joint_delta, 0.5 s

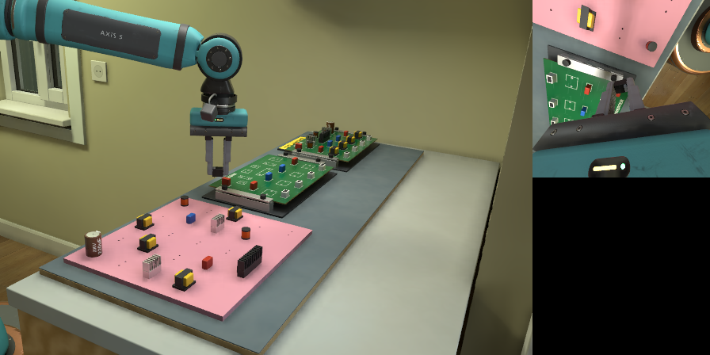R joints -22 -3 102 0 80 -92, 588 209 84, 0 -1 -100, -91 -41 0, 21. Camera 975 -674 409, -29 90 -33, 95 32 5

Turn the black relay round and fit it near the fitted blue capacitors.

R403557441502503129479
